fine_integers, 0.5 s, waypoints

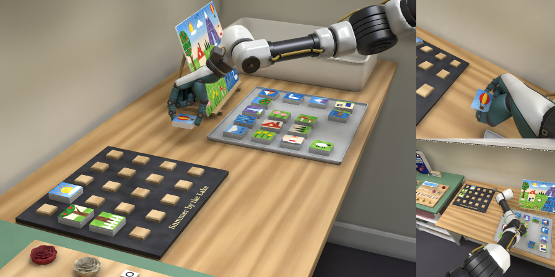R 437 -705 68, 24 14 -96, 50 -87 0, 29, tips 15 16 124, 15 77 126, 6 45 64, -11 43 57, -22 42 52. Base. Camera 1333 446 686, -59 -69 -42, -77 63 3
43655,-70493,6836,-29380,-7827,-4102,2937,1488,1635,12443,1518,7684,12553,632,4458,6412,-1056,4272,5726,-2209,4179,5206,0,0,0

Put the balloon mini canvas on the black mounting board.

43677,-70526,6825,-29386,-7826,-4087,1456,1513,2440,12346,1593,6878,12450,634,4457,6422,-1070,4276,5725,-2174,4176,5211,10392,-931,-37
